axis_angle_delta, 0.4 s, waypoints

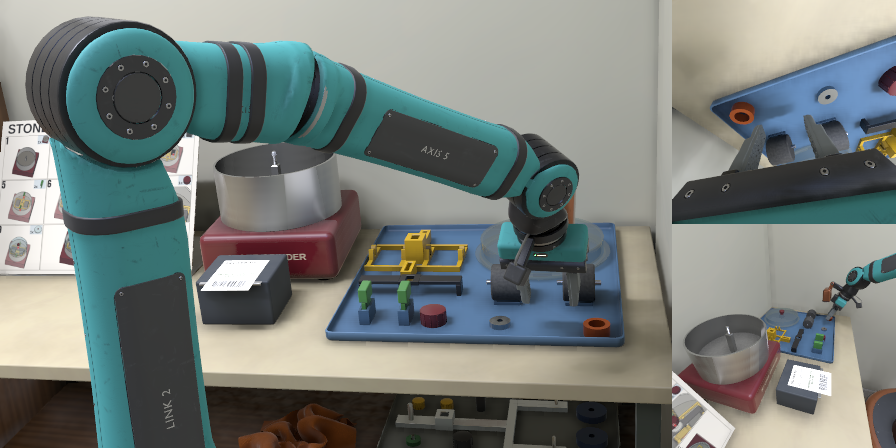R 364 -527 821, 36 -21 -91, 51 86 0, 54. Camera -726 -94 1369, 93 -13 -34, -17 -98 -11

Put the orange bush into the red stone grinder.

position: -1.1 -1.9 1.2; rotation: 0.00 -0.01 -1.00 15.0; gripper: 4.5
